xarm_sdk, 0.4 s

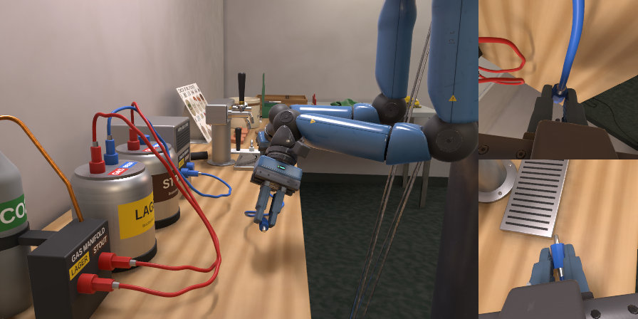R 424 -384 63, 22 -61 -76, -94 -34 1, 17. L 395 253 94, 20 64 -74, -93 -12 -35, 17. Base. Camera 361 1011 410, 11 -96 -25, -99 -11 0
right.set_servo_cartesian([424.5, -384.1, 63.0, 179.6, -40.7, -69.8])
right.set_gripper_position(155)
left.set_servo_cartesian([394.6, 253.1, 94.4, -154.7, 34.7, -67.3])
left.set_gripper_position(155)
base.move(0.0, 0.0, 0.0)

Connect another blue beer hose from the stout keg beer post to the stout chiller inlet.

right.set_servo_cartesian([450.1, -349.8, 78.0, 180.1, -40.8, -51.3])
right.set_gripper_position(5)
left.set_servo_cartesian([458.7, 195.9, 157.5, -137.6, 12.6, -51.7])
left.set_gripper_position(0)
base.move(0.2, 0.1, 0.0)
